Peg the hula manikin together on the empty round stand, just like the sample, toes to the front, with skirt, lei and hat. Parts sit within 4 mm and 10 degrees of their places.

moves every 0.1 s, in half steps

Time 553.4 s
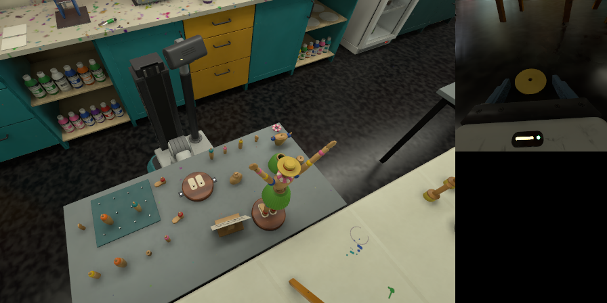C555 R534912284567541438433499426089e474808363

R511502489
hold
R502500499
hold
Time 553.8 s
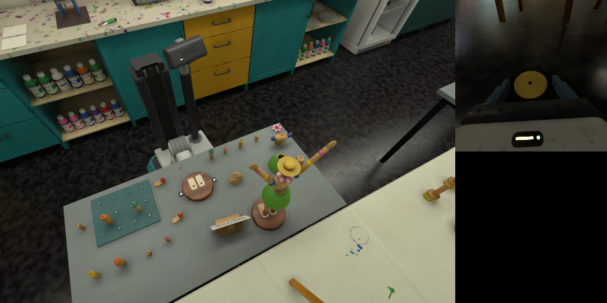C555 R536912282567541438433499426089e474810364

hold
hold
R500500500499500498460
R501500502499500498460
R500500503500500500460
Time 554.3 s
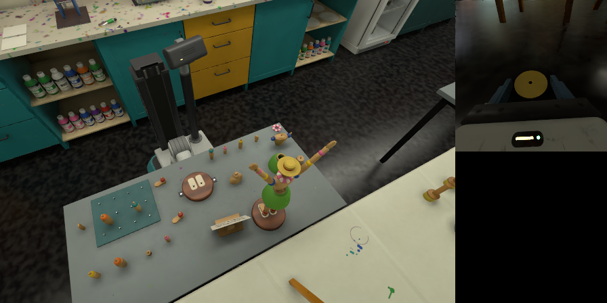C555 R536912283567541438433499426076e474811364

R500498500500500500460
R500498500500500500460
R500500500500500500490
R500498500500500500490
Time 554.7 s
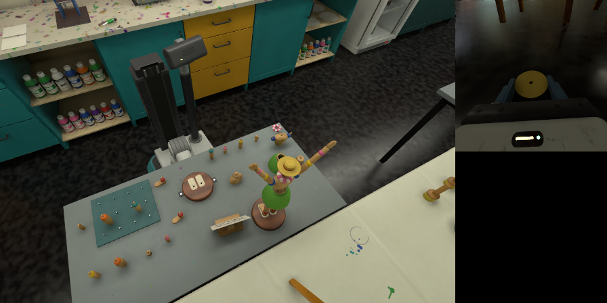C555 R536912283567541438433499426064e474810364

R500500500500500500490
hold
R500500500
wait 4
R498494501
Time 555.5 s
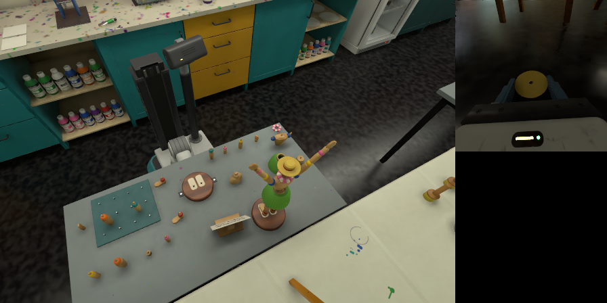C555 R536912283567541438433499426064e474810364

R497488505
R494482515
R488480524
R486476534
